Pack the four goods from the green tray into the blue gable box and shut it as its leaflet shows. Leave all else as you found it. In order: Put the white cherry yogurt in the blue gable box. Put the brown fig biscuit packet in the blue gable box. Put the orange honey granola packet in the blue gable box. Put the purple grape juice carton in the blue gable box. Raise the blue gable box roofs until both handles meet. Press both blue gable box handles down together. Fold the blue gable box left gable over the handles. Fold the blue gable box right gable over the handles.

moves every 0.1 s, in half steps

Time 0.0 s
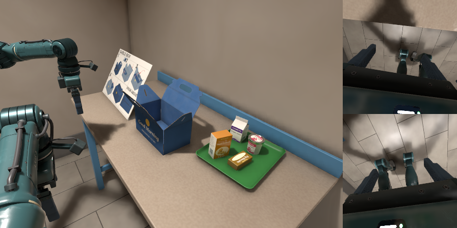C530 R432610333500600500548500412110e461565264 L413594425500600500548500412110e342552444

hold
R500494500 L500494500
R500480500e500482500 L500480500e500482500
R500464500e500464500 L500464500e500464500
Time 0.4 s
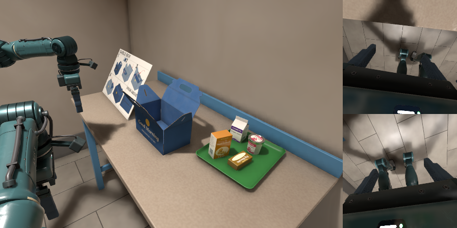C530 R432607333500600500548500412110e461564264 L413591425500600500548500412110e342551444

R500452500e500452500 L500452500e500454500
R500450500e500452500 L500450500e501454498
R500454500e500456500 L500454500e501456498
R500466500e500464500 L500466500e500462500
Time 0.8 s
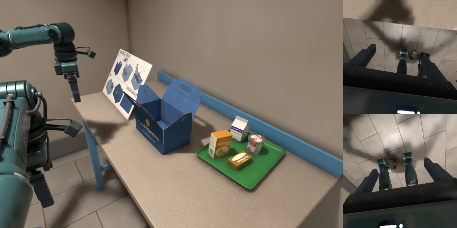C530 R432597333501600500548500412110e461554264 L413582425500600500548500412110e342541444

R500484500e500478500 L500484500e499474502
hold
hold
hold
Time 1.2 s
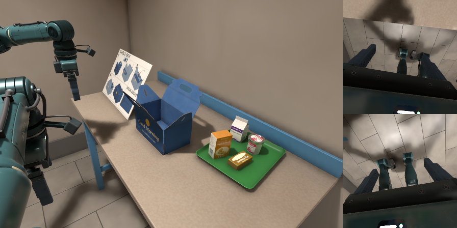C530 R432596333500600500548500412110e461551264 L413581425500600500548500412110e342538444

hold
R516482499500496500484 L498490499500516497460
R531468498500490500500 L494482498500530493460
R541462497500488500500 L491480499500536490460
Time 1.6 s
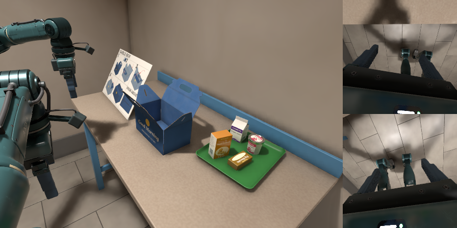C530 R436592333500600500552500415094e461550263 L413578425504600500535498407095e341538445

R541462497500488500500 L493480500499538492460
R541462497500488500500 L493482500500538493460
R541464497500488500500 L491482499500536493500
R541466497500488500500e495478489 L491482499499536492500
